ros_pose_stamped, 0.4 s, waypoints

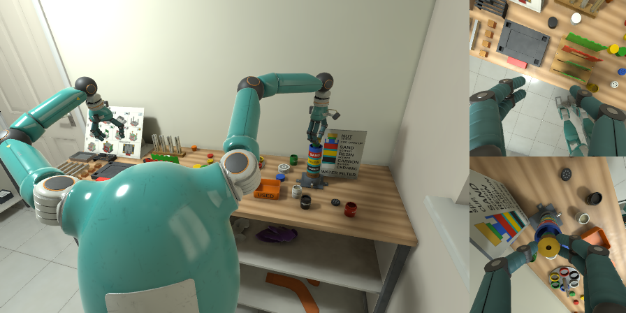R 378 -621 231, 1 0 -100, -56 83 0, 27, tips 0 -23 145, 12 21 146, -12 22 147. L 545 244 284, 25 -5 -97, -16 -99 1, 70, tips 0 44 145, 12 -43 146, -12 -43 146. Base. Camera -528 -148 708, 87 -11 -49, -16 -99 -6
right_pose: {position: {x: 0.3780, y: -0.6210, z: 0.2310}, orientation: {x: -0.294, y: 0.956, z: -0.002, w: 0.002}}
right_gripper: {position: 0.0269}
right_thumb: {thumb_x: 0.0000, thumb_y: -0.0226, thumb_z: 0.1452}
right_index: {index_x: 0.0115, index_y: 0.0208, index_z: 0.1460}
right_middle: {middle_x: -0.0115, middle_y: 0.0220, middle_z: 0.1465}
left_pose: {position: {x: 0.5453, y: 0.2443, z: 0.2839}, orientation: {x: 0.988, y: -0.080, z: 0.128, w: 0.013}}
left_gripper: {position: 0.0697}
left_thumb: {thumb_x: 0.0000, thumb_y: 0.0440, thumb_z: 0.1455}
left_index: {index_x: 0.0115, index_y: -0.0426, index_z: 0.1464}
left_middle: {middle_x: -0.0115, middle_y: -0.0428, middle_z: 0.1463}
base: {forward: 0.0000, left: 0.0000, turn_left: 0.000}

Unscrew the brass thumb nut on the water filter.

right_pose: {position: {x: 0.3810, y: -0.6188, z: 0.2330}, orientation: {x: -0.669, y: 0.743, z: 0.000, w: 0.001}}
right_gripper: {position: 0.0127}
right_thumb: {thumb_x: 0.0000, thumb_y: -0.0062, thumb_z: 0.1395}
right_index: {index_x: 0.0115, index_y: 0.0115, index_z: 0.1431}
right_middle: {middle_x: -0.0115, middle_y: 0.0101, middle_z: 0.1428}
left_pose: {position: {x: 0.5457, y: 0.2441, z: 0.2847}, orientation: {x: 0.988, y: -0.079, z: 0.130, w: 0.010}}
left_gripper: {position: 0.0693}
left_thumb: {thumb_x: 0.0000, thumb_y: 0.0437, thumb_z: 0.1456}
left_index: {index_x: 0.0115, index_y: -0.0421, index_z: 0.1464}
left_middle: {middle_x: -0.0115, middle_y: -0.0423, middle_z: 0.1464}
base: {forward: 0.0000, left: -0.0001, turn_left: 0.000}
